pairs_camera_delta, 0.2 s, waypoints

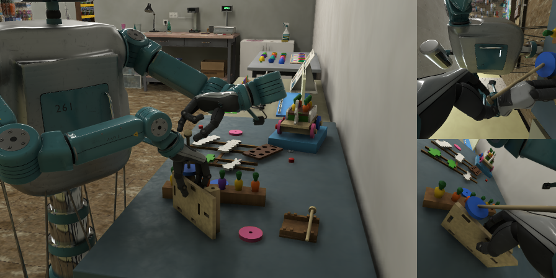R -43 128 1045, 2 95 30, 82 -19 55, 19, tips 15 29 125, 24 63 125, 7 63 125. L -45 -18 982, -57 76 -33, 82 47 -33, 18, tips 15 -23 124, 15 -70 126, 6 -43 75. Base. Camera 1403, 0 -95 -32

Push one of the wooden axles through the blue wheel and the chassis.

R: position x=+0 y=+0 z=+0 grip=-1 thumb thumb_x=+0 thumb_y=+0 thumb_z=+0 index index_x=+0 index_y=+0 index_z=+0 | L: position x=+0 y=+0 z=+0 grip=-8 thumb thumb_x=+0 thumb_y=-6 thumb_z=+0 index index_x=+0 index_y=+7 index_z=+0 middle middle_x=+0 middle_y=+0 middle_z=+0
